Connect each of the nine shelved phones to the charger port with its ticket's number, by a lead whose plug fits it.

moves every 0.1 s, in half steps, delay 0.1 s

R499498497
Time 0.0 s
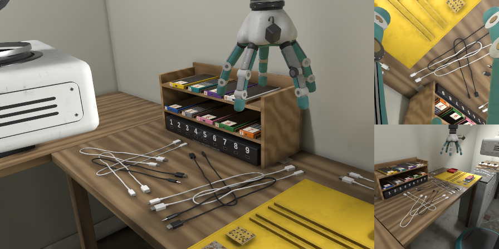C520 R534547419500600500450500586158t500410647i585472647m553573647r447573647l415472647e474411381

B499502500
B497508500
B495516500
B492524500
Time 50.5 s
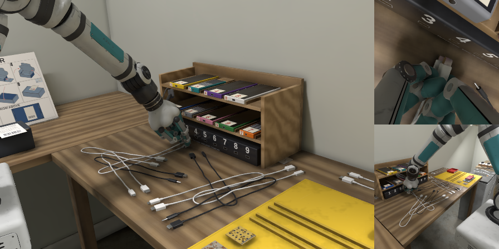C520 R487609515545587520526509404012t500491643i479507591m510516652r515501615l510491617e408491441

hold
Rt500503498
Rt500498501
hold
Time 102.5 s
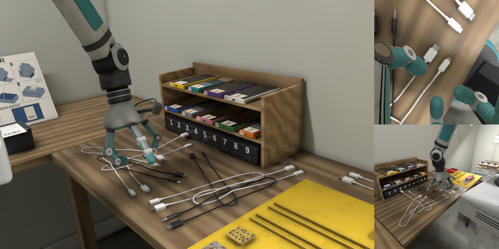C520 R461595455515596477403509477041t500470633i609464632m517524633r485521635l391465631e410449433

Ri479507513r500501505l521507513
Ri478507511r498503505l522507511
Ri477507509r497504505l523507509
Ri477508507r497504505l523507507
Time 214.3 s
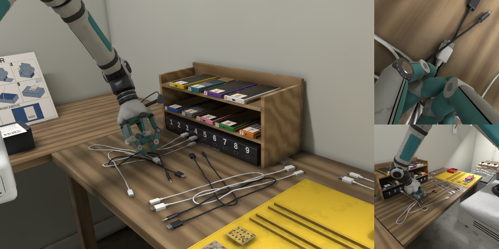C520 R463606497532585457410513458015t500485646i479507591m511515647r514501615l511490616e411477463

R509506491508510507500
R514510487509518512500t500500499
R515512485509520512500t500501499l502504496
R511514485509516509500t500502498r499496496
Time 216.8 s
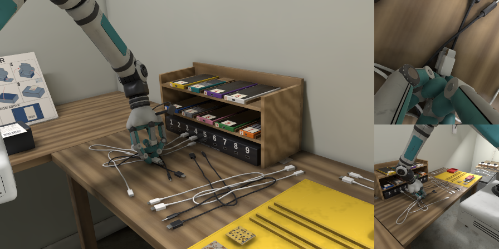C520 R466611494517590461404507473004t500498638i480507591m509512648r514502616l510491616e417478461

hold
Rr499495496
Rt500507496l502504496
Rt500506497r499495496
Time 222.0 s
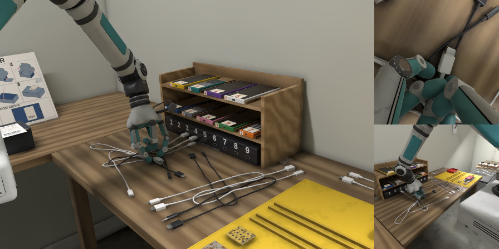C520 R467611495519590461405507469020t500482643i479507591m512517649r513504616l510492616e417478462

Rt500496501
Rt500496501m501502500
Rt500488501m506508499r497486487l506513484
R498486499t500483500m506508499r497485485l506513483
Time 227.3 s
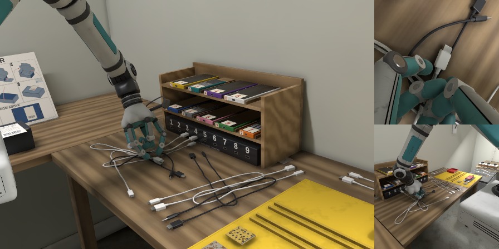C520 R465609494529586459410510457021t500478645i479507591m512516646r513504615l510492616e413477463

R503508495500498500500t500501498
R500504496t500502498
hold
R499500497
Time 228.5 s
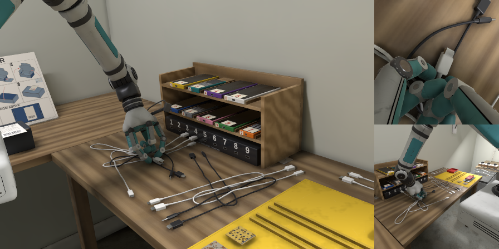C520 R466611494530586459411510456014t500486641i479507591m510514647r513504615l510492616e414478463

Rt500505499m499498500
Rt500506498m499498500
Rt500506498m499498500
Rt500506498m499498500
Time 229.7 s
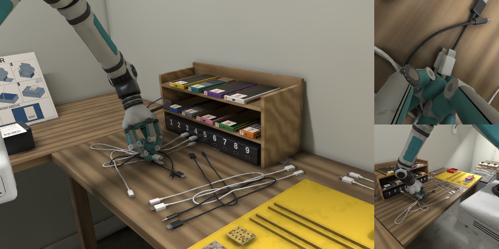C520 R466609494530586459411510456004t500499639i479507591m508512648r513504615l510493616e414477462

hold
hold
R500496504498494499500
R501492514497484501500
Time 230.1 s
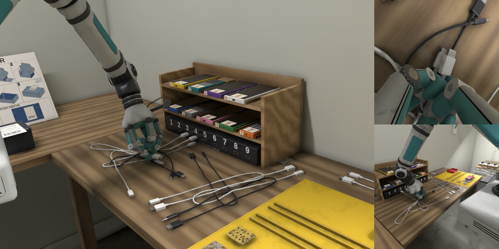C520 R466608494531586459412510454004t500499638i479507591m509512648r513504615l510493616e413477463

R501488523496476503500
R503486527496470503500
R502486529496466503500
R501486530496466503500
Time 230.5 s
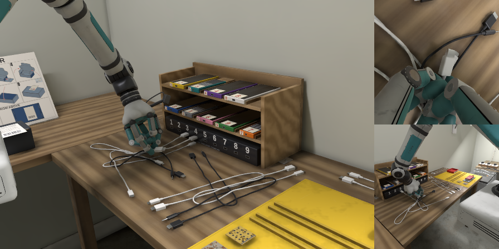C520 R467606500536585463421507439003t500500638i479507591m509512648r513505615l510493616e412477463

R501490530495466502500
R503494531495466502500
R501498530496466500500
R501498530497466501500
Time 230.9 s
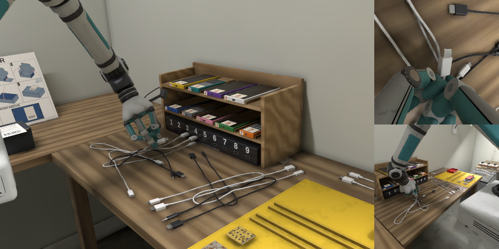C520 R468605507544585470440503420003t500500638i479507591m509512648r513505615l510493616e409477464

R501498530496466503500
R502498529496466500500
R502498529494466499500t500500501r499496496l502504496
R501498530496466500500t500500499
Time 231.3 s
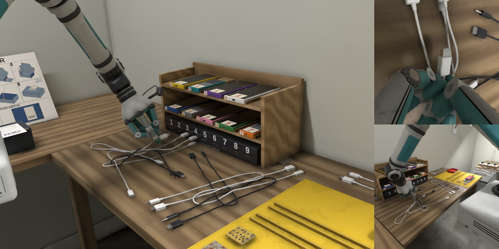C520 R468605515550584479463499407003t500500638i479507591m509512648r513505615l510493616e408477465

R501498530496468500500t500500499
R502500529497466498500t500502499
R504502530497466498500t500503499m499498500
R502504529497466498500t500503500
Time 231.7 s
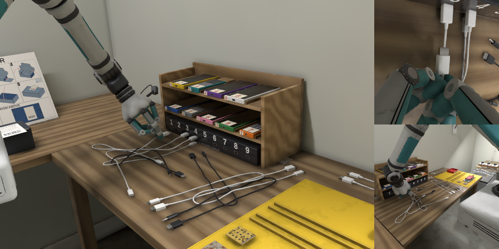C520 R469605522555583489488495401004t500498639i479507590m509511648r513505615l510493616e407477466

R501504530495466497500t500504500
R504504530495468497500t500506496
R510510526498476499500t500502499
R515516522500484500500t500497501l502504496
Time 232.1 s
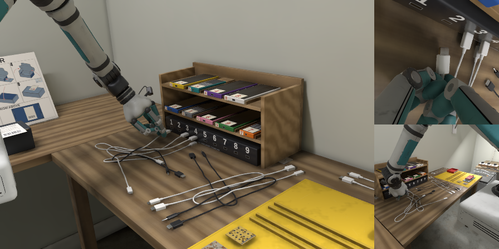C520 R470607530558582500512491401004t500500640i479507591m509512649r513505615l509494616e407479468

R515516518501490498500
R514510512501496498500t500496501
R509504505t500496502
R503500499t500497501m499499500
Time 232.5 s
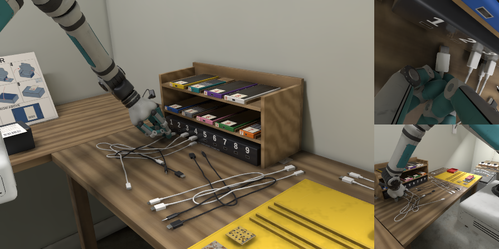C520 R473610534558581503518491402005t500496641i479507591m509510649r513505615l509494616e409482470

Rt500500499
Rt500503498
Rt500505497
Rt500508496
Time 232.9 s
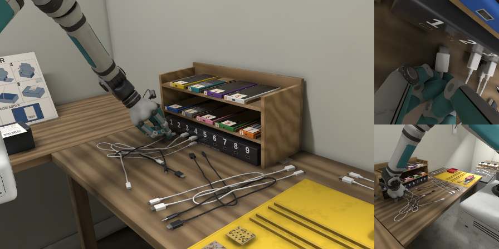C520 R473611534558581503517491402005t500495641i479507591m508510649r513505615l509494616e409483470

R499496497t500508496
Rt500507496
Rt500505497
Rt500503498
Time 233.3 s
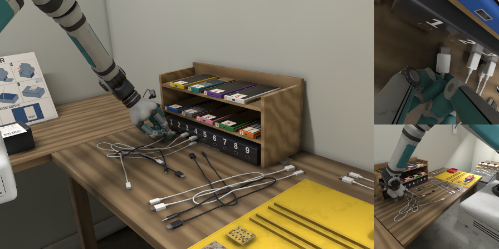C520 R473610534558581503517491402003t500499640i479507591m509511649r513505615l509494616e409483470

Rt500502498m499498499
Rt500501499
R501496498500502500500t500500499
R501496498502506501500t500501499
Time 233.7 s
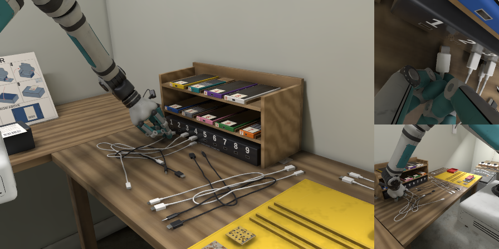C520 R473610534558581503517491402004t500498640i479507591m509511649r513505615l509494616e409483470

R502496501506512501500m499498500
R502496501509516500500t500501499
R503496502509518500500t500499500
R503496502509520500500
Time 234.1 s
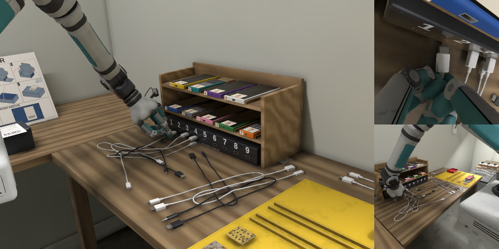C520 R474610534558582501506497400004t500498640i479507591m509510650r513505615l509494616e409483471

R502496501509518500500t500498500
R502496501507512499500
R501496498504508500500t500500499
Rt500503498
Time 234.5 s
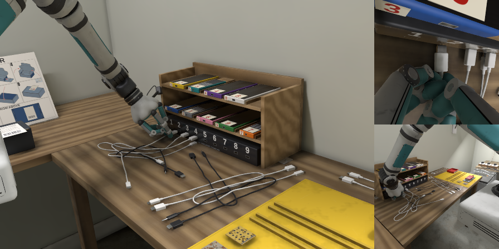C520 R474610535558582499496501400005t500496640i479507591m509509650r513505615l509494616e410484471

Rt500505497
Rt500507495
Rt500507495
Rt500506496
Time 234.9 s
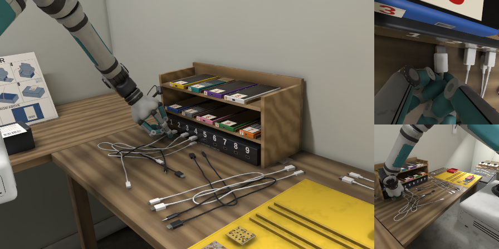C520 R475610535557582499495502400002t500500637i479507591m509510650r513505615l509494616e410484471

Rt500502499
Rt500501500
Rt500500501
Rt500500501
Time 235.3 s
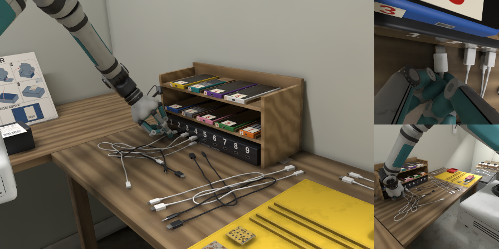C520 R474610535557582499495502400003t500499638i479507591m509510650r513506615l509494616e410484471

hold
hold
Rt500501500
Rt500502500
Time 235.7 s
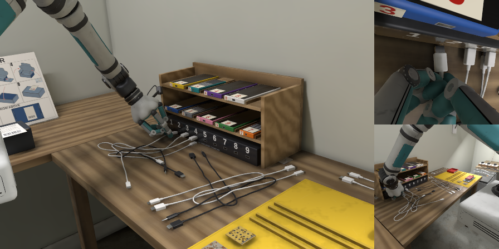C520 R474610535557582499495502400003t500498640i479507591m509510650r513506615l509494616e410484471

R503498495504494497500t500503499
R506500490506484494500t500503498
R508500486507478492500t500499500
R505500487507478492500t500496501
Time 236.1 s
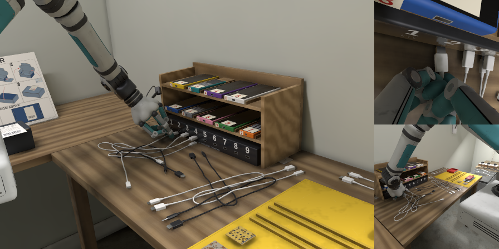C520 R476610533560580507505505400003t500499640i479507591m509510650r513505615l509494616e410482469

R503500490506484494500
Rt500498501
R499498497t500502499
Rt500503498
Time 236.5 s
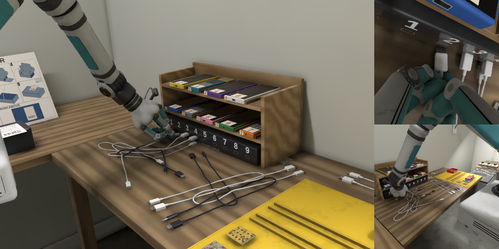C520 R476610533561578514513507401005t500496641i479507591m508510650r513505615l509494616e410481468

hold
Rm499498500
R499494497503500502500t500503498
R499492497506500506500t500503498
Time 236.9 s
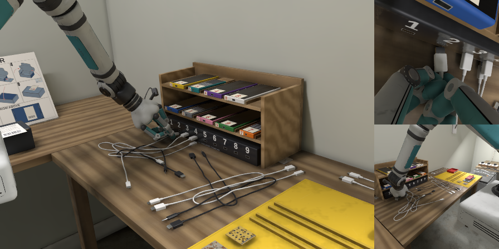C520 R476610533561578514513508401004t500498639i479507591m509510650r513505615l509494616e410480467

R499490497506500506500t500504498
R499488497507500504500t500503498
R498492499505500503500t500503498
R498496499
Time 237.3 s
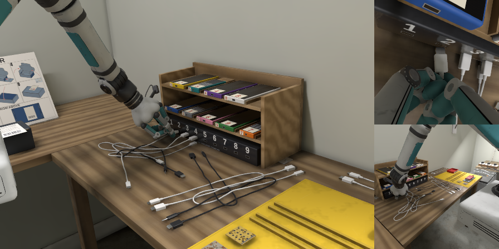C520 R476608533558579518512513402003t500499639i479507591m509510651r513505615l509494616e411478465

hold
hold
Rt500501500
R501496498t500500501
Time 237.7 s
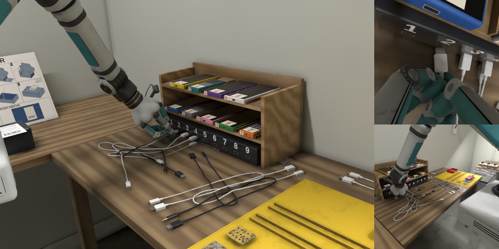C520 R476608533558580518512513402003t500499639i479507591m509510651r513505615l509494616e411478465

hold
R503496499t500500499
Rt500498501
R503498499t500496501
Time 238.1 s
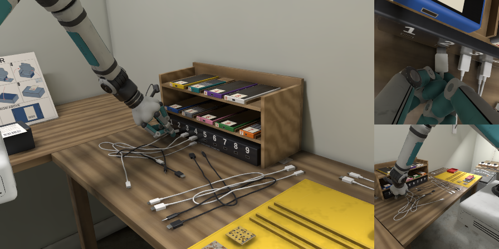C520 R476608533558580518512513402003t500498640i479507591m509510651r513505615l509494616e411478465

R503498499
R503498499t500497501
R502498501t500499500
R503498502t500501499
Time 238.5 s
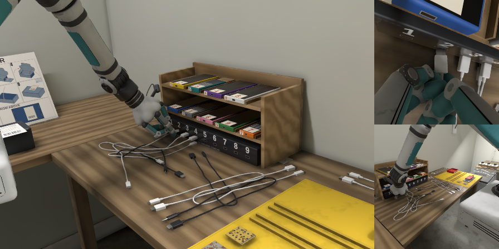C520 R477608534558580518512513402004t500496639i479507591m508510651r513505615l509494616e411479465

Rt500503498
Rt500505497
Rt500506496
Rt500506496
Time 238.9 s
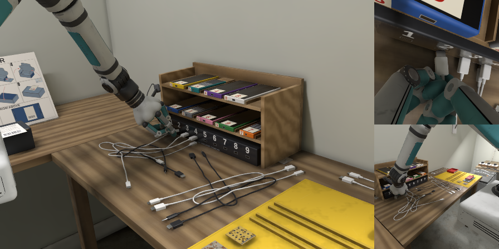C520 R477608534558580518512513402003t500499638i479507591m508511651r513505615l509494616e411479466

Rt500504497
Rt500501500
hold
R501498498t500500501
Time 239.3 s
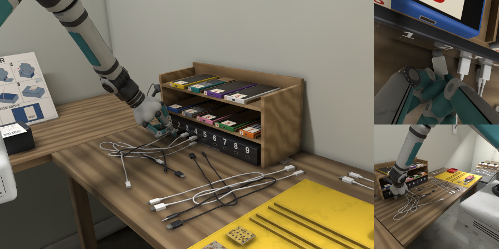C520 R477608534558580518512513402002t500500638i479507591m508510651r513505615l509494616e411479466

hold
R498498499
R496498500502500501500
R492500502506502501500t500501501
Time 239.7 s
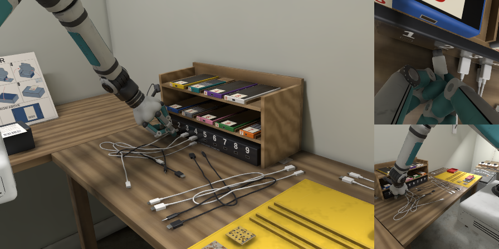C520 R477608534558580518512513402003t500499639i479507591m509510651r513505615l509494616e411479466

R487500507512506500500t500501501
R483502511517510498500
R482502513522514498500t500502498
R489500508517512498500t500498500
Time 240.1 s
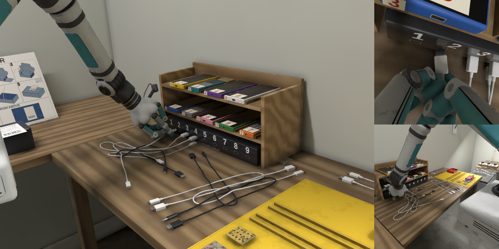C520 R474609536559577522506523403003t500499640i479507591m509510651r513505615l509494616e410479466

R497500498512506500500t500496501
R504500489
R511498485503502499500t500497501
R510496487t500499500m499498500
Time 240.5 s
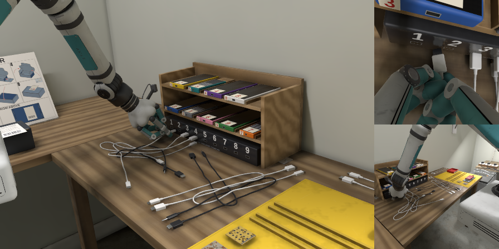C520 R474609536561575525502530405005t500495641i479507591m509510651r513505615l509494616e410479467

R506498490t500502499
R504498493t500504498
Rt500504498
Rt500503498
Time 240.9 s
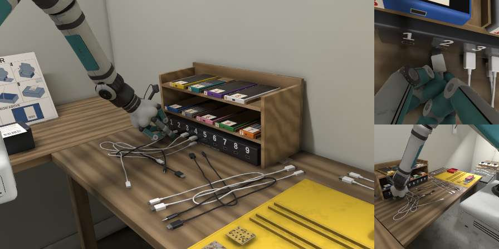C520 R475609535561575525502530405004t500497640i479507591m510510652r513505615l509494616e410479466

hold
hold
hold
Rt500502498
